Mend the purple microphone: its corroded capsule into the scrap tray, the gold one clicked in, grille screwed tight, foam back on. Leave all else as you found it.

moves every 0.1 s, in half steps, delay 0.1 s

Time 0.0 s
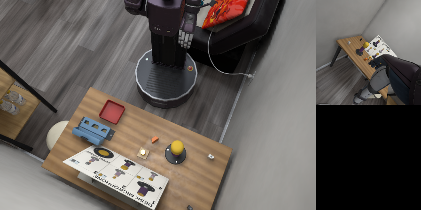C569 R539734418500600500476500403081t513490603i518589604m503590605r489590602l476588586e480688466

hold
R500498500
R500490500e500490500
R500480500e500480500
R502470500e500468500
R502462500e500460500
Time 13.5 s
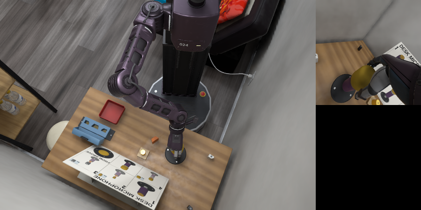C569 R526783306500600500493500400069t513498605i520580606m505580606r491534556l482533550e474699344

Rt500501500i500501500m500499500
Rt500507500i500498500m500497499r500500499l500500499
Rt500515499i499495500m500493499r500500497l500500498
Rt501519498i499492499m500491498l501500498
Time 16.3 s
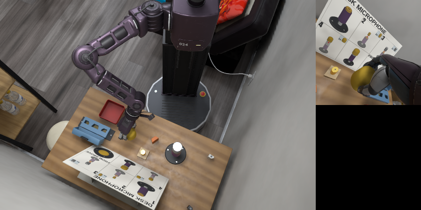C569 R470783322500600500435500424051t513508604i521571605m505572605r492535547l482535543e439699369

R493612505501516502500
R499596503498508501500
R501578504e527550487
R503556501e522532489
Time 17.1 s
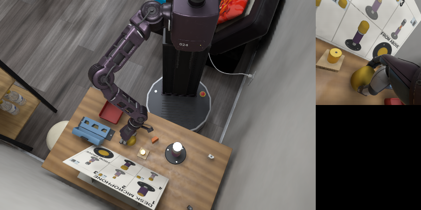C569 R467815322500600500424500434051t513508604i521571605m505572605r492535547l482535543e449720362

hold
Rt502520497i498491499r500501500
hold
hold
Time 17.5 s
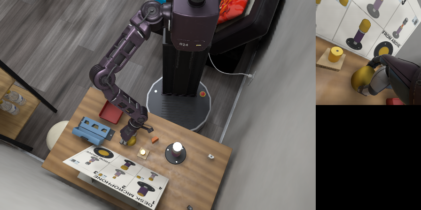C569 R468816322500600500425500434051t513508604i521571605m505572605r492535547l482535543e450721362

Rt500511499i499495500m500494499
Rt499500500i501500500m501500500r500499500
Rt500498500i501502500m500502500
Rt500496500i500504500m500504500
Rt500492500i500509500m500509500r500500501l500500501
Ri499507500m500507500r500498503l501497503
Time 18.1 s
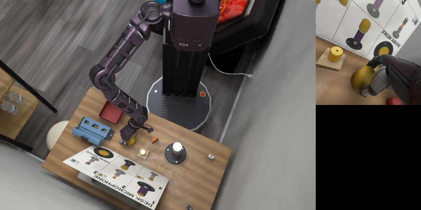C569 R467817322500600500425500434056t513505604i521573605m505574605r492535547l482535543e450721362

Rt499496500m500503500r500499505l500499503
Ri499500500l501498504
Rr500500502l500499503
Rr500500502l500499503
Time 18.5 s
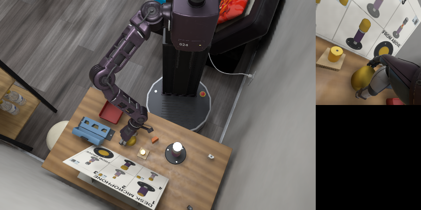C569 R467817322500600500425500434068t513499604i520579605m505580605r492534552l482534546e450721362

hold
Rr500500502
R501484502r500500502l501500501
R501462502
R503430501
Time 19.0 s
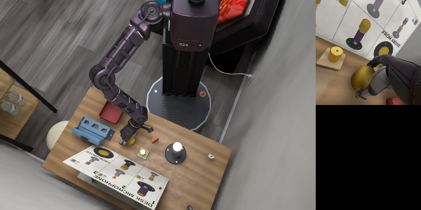C569 R467816322500600500425500434068t512499604i520579605m505580605r492534554l482533549e449720362

R508400499500502500500
R514378497503520497500
R519374495507548491500e496422491
R529384493509576484500e522410468
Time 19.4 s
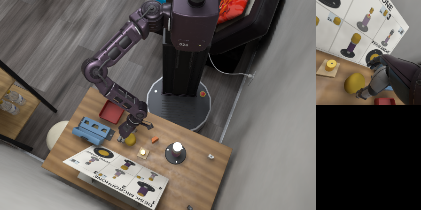C569 R468797322501600500421501438067t512499604i520579605m505580605r492534555l482533550e444709365

R537400490509598479500
R545418489506610478500e565406451
R551436488503614480500e575410451
R557450486498618484500e569432462
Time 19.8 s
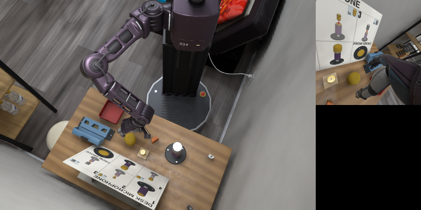C569 R475777320515599501401515496067t512499604i520579605m505580605r492534555l483533550e450692358

R564468488494618485500e550470474
R568482486493618488500e539494478
R570492486493618492500
R571498485494618496500
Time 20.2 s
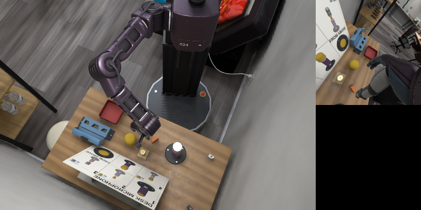C569 R487770317519596481431526568067t512499604i520579605m505580605r492534555l483533550e462684351

R575498483495618498500
R577500483499616498500
R577500483502616499500
R583500481504618499500
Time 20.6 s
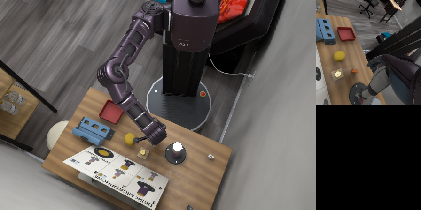C569 R501769313499596470503530595067t512499604i520579605m505580605r492534555l483533550e468687347

R587498476505616496500
R589502476504608494500e522524489
R585506475504594494500
R566524481502572495500
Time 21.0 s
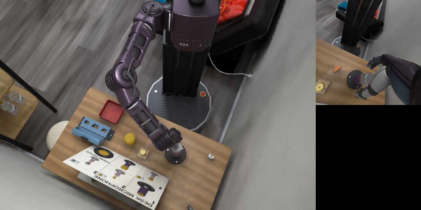C569 R517769309481597483572526565067t512499604i520579605m505580605r492534555l483533550e475690344

R541550488500550496500
R520564496499530496500
R506562500499514498500
R503548501
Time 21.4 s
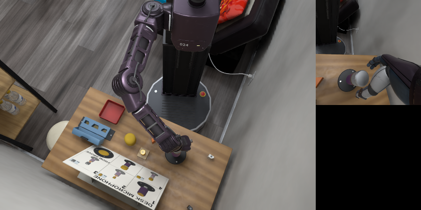C569 R526778306478597493592523533067t512499604i520579605m505580605r492534555l483533550e479697343

R503534503
R503518503
hold
R501500502
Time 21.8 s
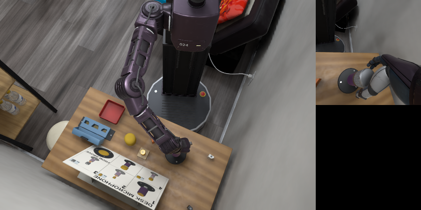C569 R526785306479597493592522531067t512499604i520579605m505580605r492534555l483533550e480702342

hold
hold
R501500502t500507500i500493500m500494500
Rt500513500i500487500m500488500
R501498502i500487500m500488500
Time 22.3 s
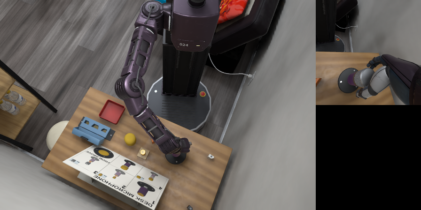C569 R526786306479597493592523531061t512502604i520575605m505577605r492534555l483533550e480702342

R501498502t500512500i500488500m500488500
Rt500505500i500495500m500495500
R503498501500498500500t501500500i500499500m501500500
Rt501511498i499495499m500495498r500500499l500500499
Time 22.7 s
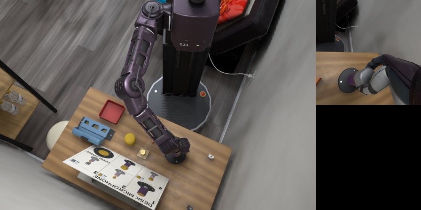C569 R526786306479597493592522531043t512511605i520566606m505567606r492534555l483533550e480702342

R501500502500496500500t502523495i499489498m500490497r500500498l500500498
R501500504500492500500t502530492i499485497m499486496
R501498504500484500500t502528493r500500498l501500498
R501498504498470501500t502529492i498483497m500484496r500500498l501500498
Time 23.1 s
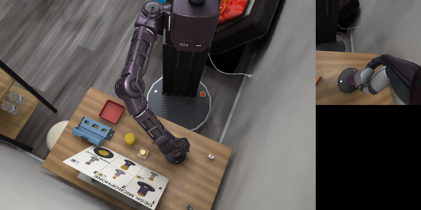C569 R526786306480598492591522536040t513513604i520565605m505566605r492534553l482533548e480703342

R501498504498454501500t501529492r500500498
R502498506498432501500t499529492r500500498l500500498
R500500504501410502500
R498500505501392502500t494529491r499500498l500500498
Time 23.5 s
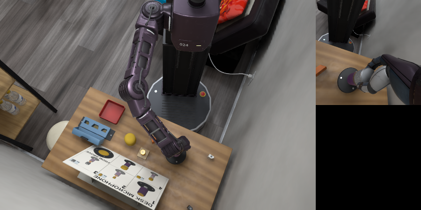C569 R526786306485598484572522566038t519513604i519564605m504564605r492534551l483533546e483705342

R498500505499382503500
R497500503498378501500t494530491r500501498l500501498
R499498503498376501500e549490494
R501498502496378501500e543472494
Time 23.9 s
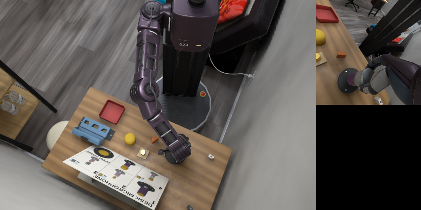C569 R525786306501598478500522598039t513512604i520563605m505564605r492534549l482533544e493708341

R501498502496378501500i499487497m500487497r500501499l500501499
R501498502498376501500
R501498502498376501500
R501500502498376501500
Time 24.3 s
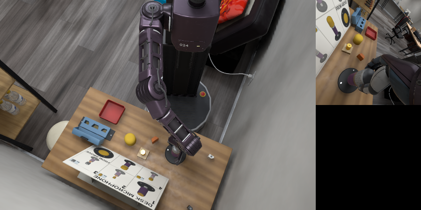C569 R525785305517598487426522564039t512512604i521563605m506565605r492535548l482534543e499703340

R501500504497378499500r499501499l500501500
R501500504499378498500
R501500504499376498500e454484503
R501500504501376497500e433504505
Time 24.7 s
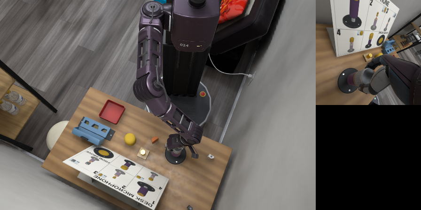C569 R525785305521598504403521485039t513512604i521563605m506565605r491536547l482535543e497697340

R501500504500376496500e419520508
R501498504500376496500
R501498504500376496500
R501498504501376497500t500530492m499486496e437500514
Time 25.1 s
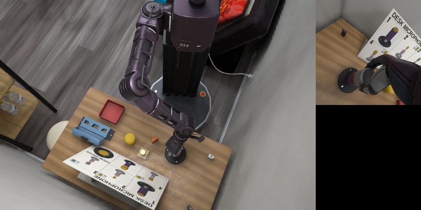C569 R526785305511598519449522417039t513513604i521563605m506565605r491536547l482535543e484699341

R502496506501376497500e434510517
R500496506501378497500
R500494504501386497500
R499494503501424497500
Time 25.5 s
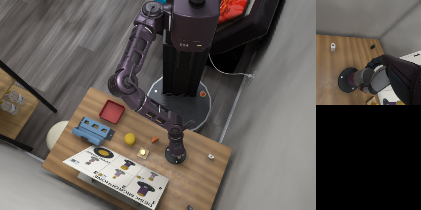C569 R526785305492597521529522407039t514514604i521564605m506566605r491536547l482535543e474699344

R498494501501468497500
hold
hold
R497496499t499522495i498488498m499488497e492506501
